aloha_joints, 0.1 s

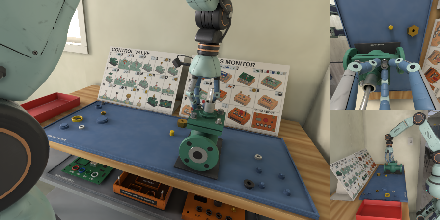R joints 20 17 99 4 57 9, 445 -163 1025, 0 1 -100, 86 -52 -1, 21, tips 0 -20 146, 16 10 146, -15 9 146. Torso joints 270. Base. Camera -106 -242 1238, 86 30 -41, 36 -93 6
[0.355, 0.304, 1.723, 0.066, 0.987, 0.157, 0.15, 0.000, -0.020, 0.146, 0.016, 0.010, 0.146, -0.015, 0.009, 0.146, 0.270, 0.000, 0.000, 0.000]

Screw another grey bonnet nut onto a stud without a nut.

[0.353, 0.305, 1.722, 0.060, 0.988, -0.277, 0.10, 0.000, -0.015, 0.146, 0.013, 0.008, 0.146, -0.012, 0.007, 0.146, 0.270, 0.000, 0.000, 0.000]
